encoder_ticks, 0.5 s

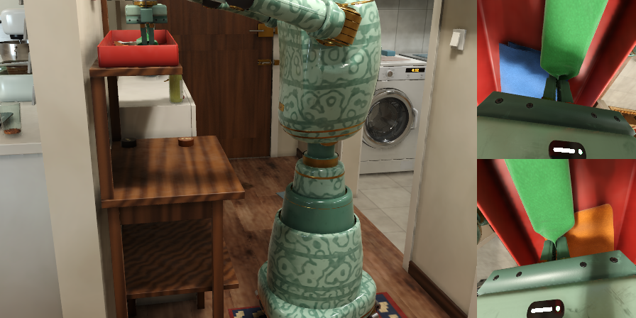R joints 111 -2 -91 37 147 -128 -5, 587 -42 1169, -3 -1 -100, 100 2 -3, 4. L joints 114 17 -96 57 148 -122 -8, 586 147 1170, -1 -1 -100, -100 0 1, 5. Torso joints 355. Base. Camera 609 1613 1324, -18 -93 -31, -98 19 0
3313,2024,1009,2472,3723,590,1994,4,3345,2245,951,2691,3731,654,1954,5,355,0,0,2048

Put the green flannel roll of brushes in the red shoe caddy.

3315,2024,1009,2474,3726,588,1997,22,3346,2246,950,2693,3734,653,1956,20,355,0,0,2048
